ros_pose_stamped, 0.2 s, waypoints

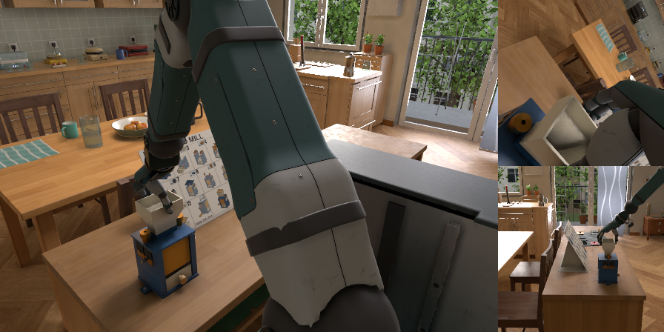R -147 -565 1034, -25 2 -97, -3 -100 -1, 67, tips 16 6 124, 24 88 126, 6 88 125. Base. Camera 267 89 1474, -69 -60 -42, -66 75 1
pose: {position: {x: -0.1470, y: -0.5648, z: 1.0336}, orientation: {x: -0.992, y: 0.013, z: 0.126, w: 0.006}}
gripper: {position: 0.0671}
thumb: {thumb_x: 0.0156, thumb_y: 0.0061, thumb_z: 0.1243}
index: {index_x: 0.0239, index_y: 0.0882, index_z: 0.1255}
middle: {middle_x: 0.0062, middle_y: 0.0882, middle_z: 0.1253}
base: {forward: 0.0000, left: 0.0000, turn_left: 0.000}

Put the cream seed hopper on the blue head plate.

pose: {position: {x: -0.1470, y: -0.5649, z: 1.0304}, orientation: {x: -0.992, y: 0.014, z: 0.127, w: 0.005}}
gripper: {position: 0.0521}
thumb: {thumb_x: 0.0165, thumb_y: 0.0212, thumb_z: 0.1234}
index: {index_x: 0.0238, index_y: 0.0804, index_z: 0.1255}
middle: {middle_x: 0.0064, middle_y: 0.0809, middle_z: 0.1242}
base: {forward: 0.0002, left: 0.0000, turn_left: 0.001}
